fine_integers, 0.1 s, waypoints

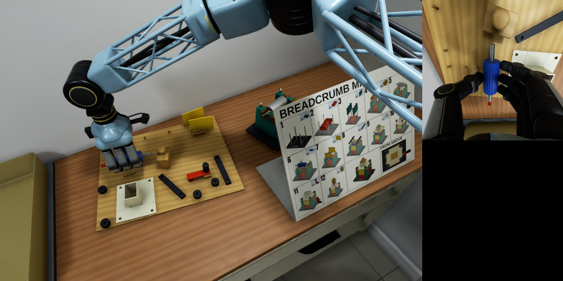R 772 371 80, 5 -1 -100, -98 21 -5, 29, tips 0 -30 175, 30 22 178, 0 22 177, -30 22 177. Base. Camera 220 311 653, 62 -25 -74, -45 -89 -8
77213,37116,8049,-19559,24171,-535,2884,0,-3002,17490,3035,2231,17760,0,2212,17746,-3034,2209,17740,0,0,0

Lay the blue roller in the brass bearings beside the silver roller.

76911,35244,13422,-18467,25203,-380,1421,0,-886,16729,3034,1126,17368,0,964,17345,-3034,1106,17354,9,-1,8
